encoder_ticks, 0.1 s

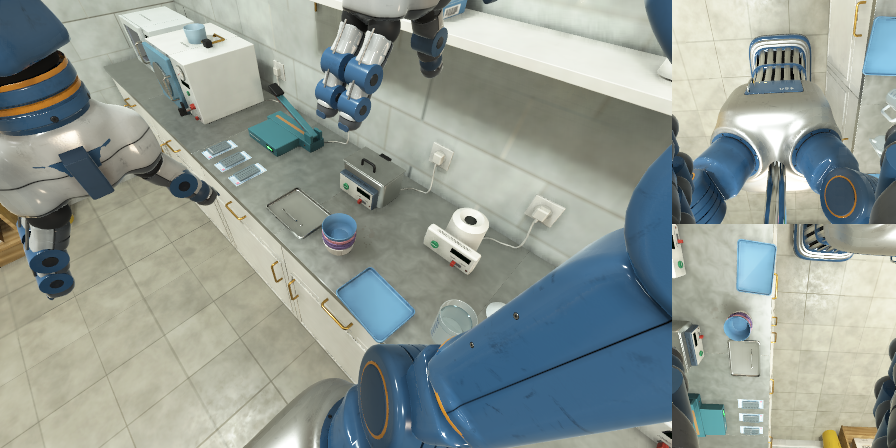R joints 36 -20 27 81 -12 114 -105, 226 -304 708, 0 0 -100, 0 100 0, 115, tips 0 -72 116, 15 70 117, -15 70 117. L joints -69 17 -25 83 -7 96 135, 308 -38 624, 0 0 -100, 0 -100 0, 115, tips 0 72 116, 15 -71 117, -15 -71 117. Torso joints 353. Camera 37 -53 844, 48 -44 -76, -68 -73 0
2454,1816,2352,2967,1915,3340,851,115,0,-72,116,15,70,117,-15,70,117,1261,2243,1769,2990,1967,3137,3583,115,0,72,116,15,-71,117,-15,-71,117,353

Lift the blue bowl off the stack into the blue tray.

2456,1822,2358,2952,1913,3350,853,115,0,-72,116,15,70,117,-15,70,117,1264,2246,1774,2977,1967,3147,3584,115,0,72,116,15,-71,117,-15,-71,117,329
